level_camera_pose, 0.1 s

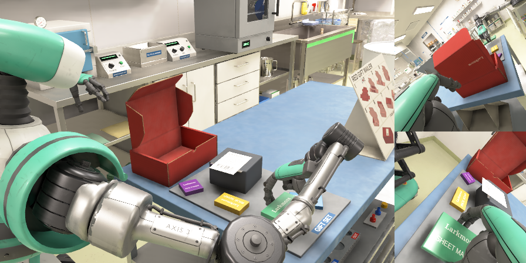R 197 511 726, 0 100 1, -74 0 67, 70, tips 15 5 125, 24 90 125, 7 90 125, -10 41 57, -21 39 52. L -381 397 1205, 39 91 -13, -86 42 29, 96, tips 15 12 123, 23 -104 125, 6 -106 126, -10 -40 66, -22 -39 60. Base. Camera 1424, -1 39 92, 100 3 0
R549628431500600501426500567070t500500500i500500500m500500500r500500500l500500500 L405599551539591487414542529096t500500500i500500500m500500500r500500500l500500500 B500500500

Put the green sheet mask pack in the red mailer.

R549623432500600501426500567056t501510500i499494500m500495500r500501498l500501499 L405599551539591487414541529096t500500501i500499500
